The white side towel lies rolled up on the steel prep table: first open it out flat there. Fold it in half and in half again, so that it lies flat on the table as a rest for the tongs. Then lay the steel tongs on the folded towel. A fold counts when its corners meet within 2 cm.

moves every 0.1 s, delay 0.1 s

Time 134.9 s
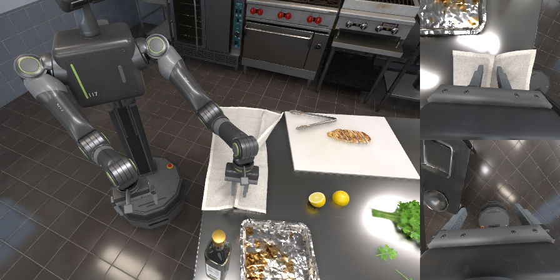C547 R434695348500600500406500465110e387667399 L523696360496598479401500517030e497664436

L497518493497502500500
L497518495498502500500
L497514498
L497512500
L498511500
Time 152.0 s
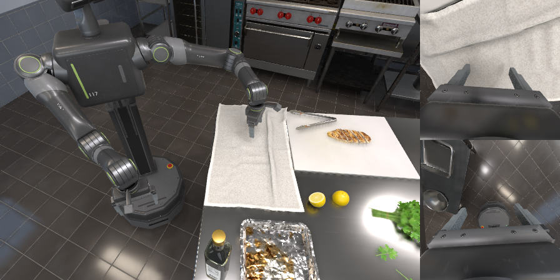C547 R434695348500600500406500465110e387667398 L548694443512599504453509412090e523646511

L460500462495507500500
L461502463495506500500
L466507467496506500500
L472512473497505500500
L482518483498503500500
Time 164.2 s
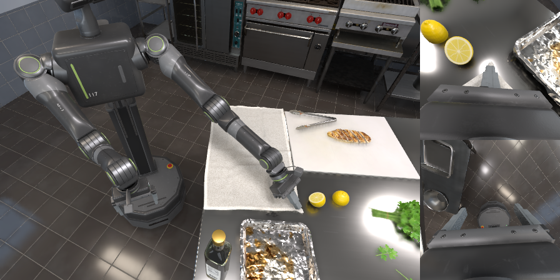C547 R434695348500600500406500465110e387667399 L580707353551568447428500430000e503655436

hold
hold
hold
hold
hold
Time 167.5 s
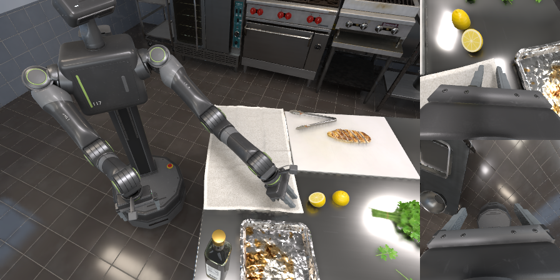C547 R434707348500600500406500465110e387679399 L574700355564572473461500408028e500666432

L499500501
L502506496499499498500
R499499501 L505512491499499496500
L504515492
L501514496499500499500
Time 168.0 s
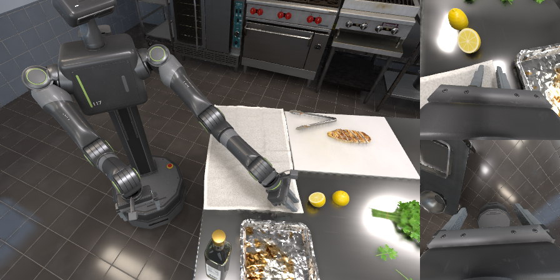C547 R434707348500600500406500465110e387679399 L577705352566570473462501407028e499663429

L499508501
hold
hold
L497501504501500500490
L497501504501500500490
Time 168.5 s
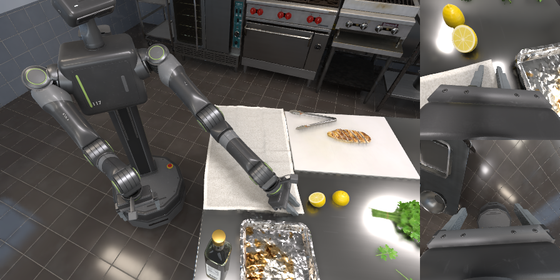C547 R434707349500600500406500465110e388678399 L578707350567569473462500407028e497658424

L496501505500500500490
hold
L497501505500499501491
L497501505501499501491
L497501505501500500491
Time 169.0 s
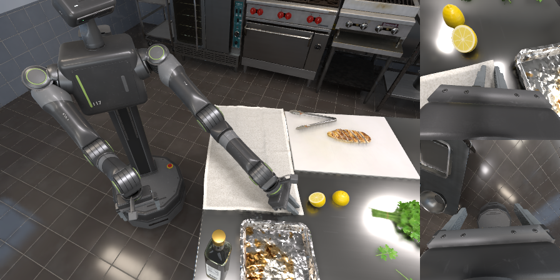C547 R434707349500600500406500465110e388678399 L577707350567569473463500407018e497657424

hold
hold
L497501505500500501495
hold
hold
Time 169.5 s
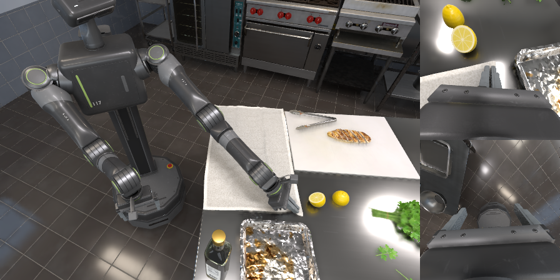C547 R434707349500600500406500465110e388678399 L578707350567569473462500407003e497657424

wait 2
L492489504501502500500
L487477503501504501500
L485468502500505500500
L482464501500506500500
L478463499500507500500
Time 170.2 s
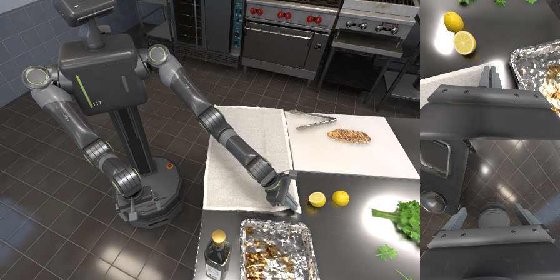C547 R434707348500600500406500465110e388678399 L574700350565570470458501409003e499665430

L474462498500508500500
L471463499500509500500
L468465500500509500500
L463468501500509501500
L458472502500508501500
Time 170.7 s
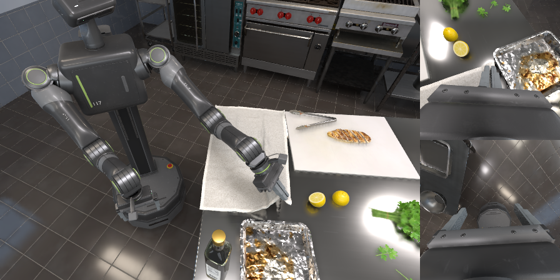C547 R434707348500600500406500465110e387678399 L560680350560570460444501417003e500669434

L455478503500508500500
L452485503500508500500
L451491503500507500500
L451499504500506500500
L460503504500505500500
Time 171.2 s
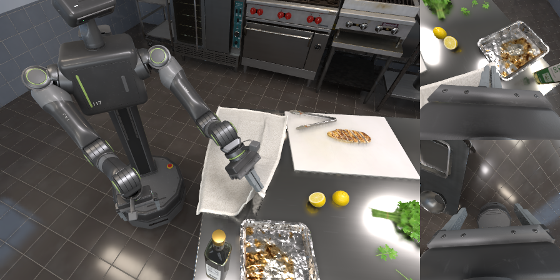C547 R434707348500600500406500465110e388678399 L535670351553570452433500426003e494676434

L479502503
L494500501
hold
hold
hold
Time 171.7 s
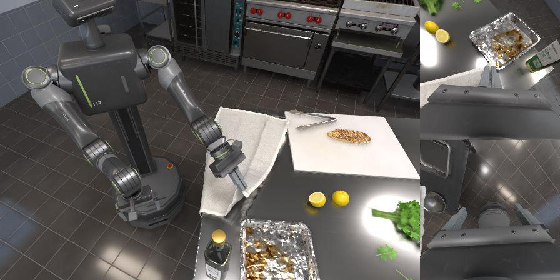C547 R434707348500600500406500465110e388678399 L525671352551570450429500429003e489681434

hold
hold
hold
hold
hold
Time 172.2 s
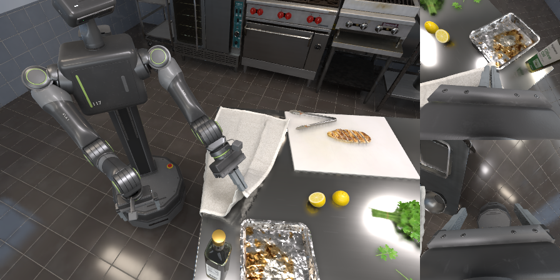C547 R434707348500600500406500465110e388678399 L525671352551570450429500429003e489681434

hold
hold
hold
hold
hold
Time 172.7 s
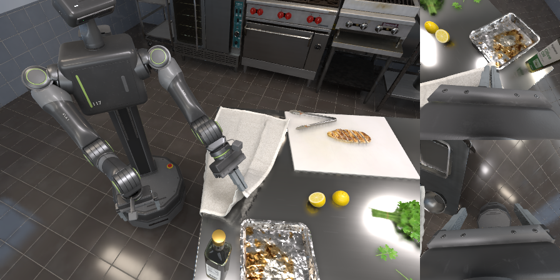C547 R434707348500600500406500465110e388678399 L525671352551570450429500429003e489681434

hold
hold
L516505498
L534511495
L541513495499500500500
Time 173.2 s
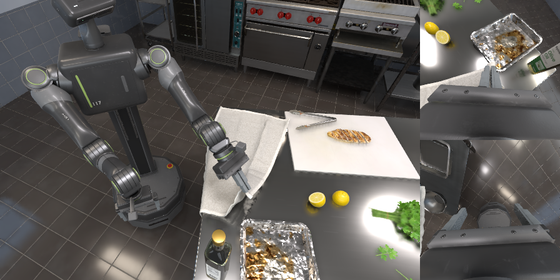C547 R434707348500600500406500465110e388678399 L530673351551570450430501429003e491680435

L540514495
L537515495499499499500
L534516495
L532519496499499499500
L531521497499499499500
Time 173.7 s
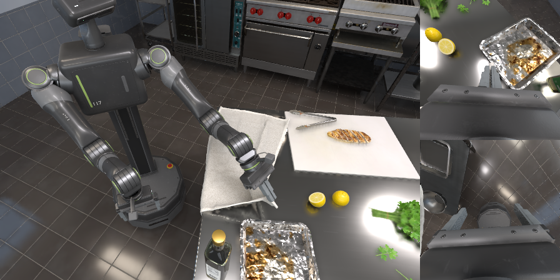C547 R434707348500600500406500465110e388678399 L552683347552570450430500428003e499675438

L531521498499499498500
L530519498
L529518499498500498500
L527516500497500498500
L527514501497500497500
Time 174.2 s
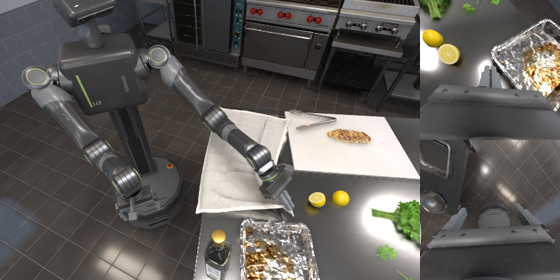C547 R434707348500600500406500465110e387678399 L569695346554567449431500427003e502670437

L525513501498500497500
L514507501
hold
hold
hold
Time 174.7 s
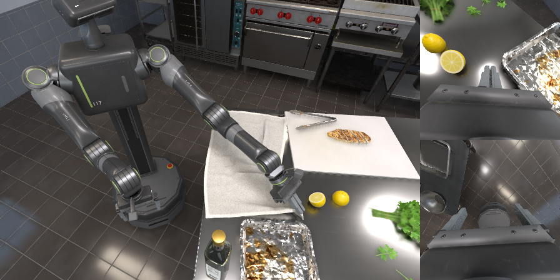C547 R434707348500600500406500465110e387679399 L578700345556565448431500427003e503663434

hold
hold
L497499502
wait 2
L498498503
hold
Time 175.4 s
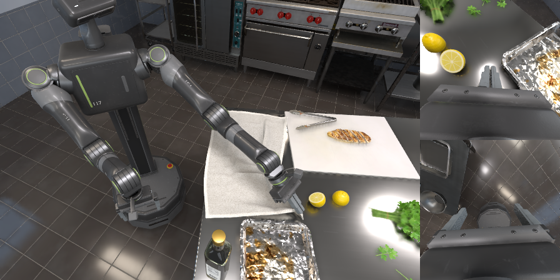C547 R434707348500600500406500465110e387679399 L578700346556565448431500427003e503664434

L498498502
hold
hold
L492484511
L485471520499500500500
L482467525
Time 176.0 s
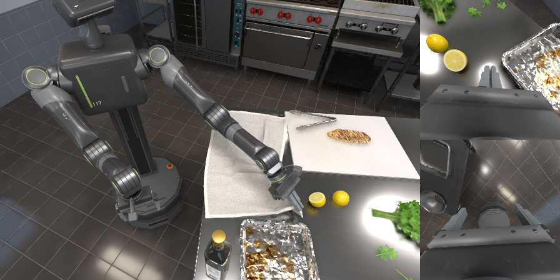C547 R434707348500600500406500465110e387679399 L576696348556564448432500427003e504666437

L480469524
L477472525
L473475526501501500500
L470479528501501501500
L467482528501501502500
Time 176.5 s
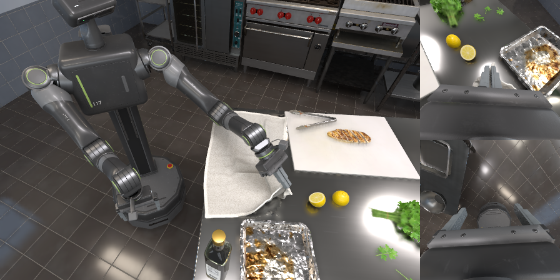C547 R434707348500600500406500465110e387678399 L564681362555564447431500428003e508675452

L464485527502501502500
L462489525502501501500
L460495522502502501500
L458500519502502502500
L456503517502502502500
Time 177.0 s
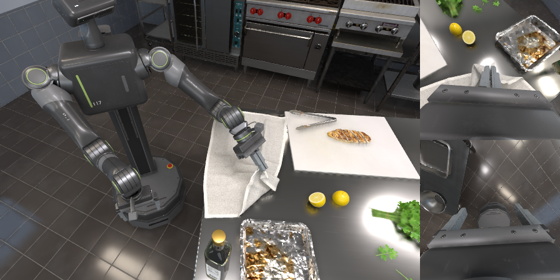C547 R434707349500600500406500465110e387678399 L544676375553567448429500429003e509681463

L459504515501502502500
L474502510
hold
hold
hold
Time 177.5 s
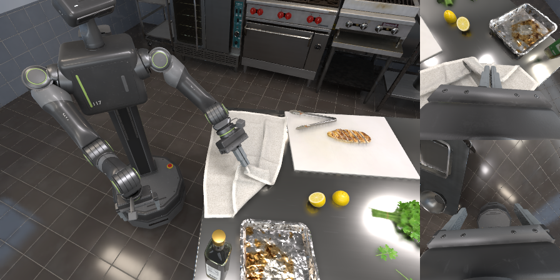C547 R434707348500600500406500465110e387678399 L531677380550569448428500431003e505687465

hold
L498499501
L498499500
hold
L499499500
hold
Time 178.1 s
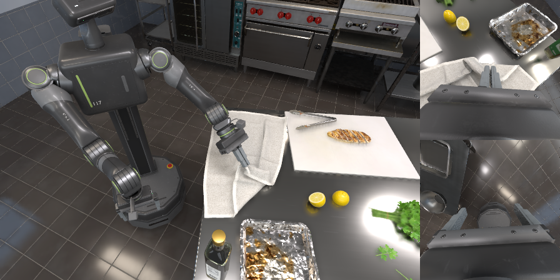C547 R434707348500600500406500465110e387678399 L531678380550569447428500431003e505687465

hold
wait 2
L507492487
L516486473501499500500
L520486467501498500500
L520489467500498500500
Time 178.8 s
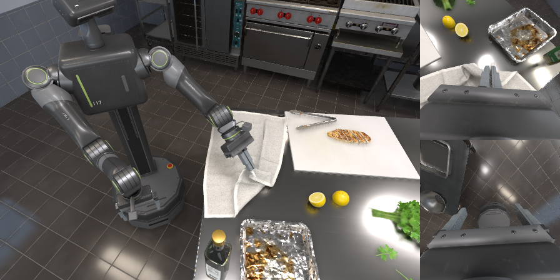C547 R434707349500600500406500465110e387678399 L536674372550570449429500430003e505684458

L520493468500498500500
L520499470500498499500
L519506472500498499500
L519511474
L519514474499499500500
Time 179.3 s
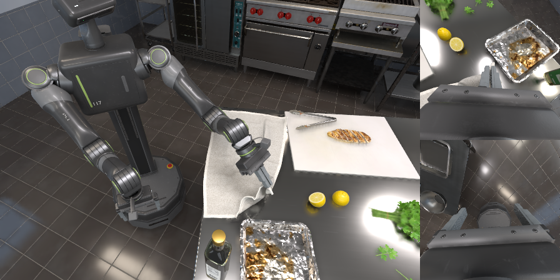C547 R434707348500600500406500465110e388678399 L548675355552570451431501427003e502675443

L518513476499498500500
L510507486
L502502497500500499500
hold
hold
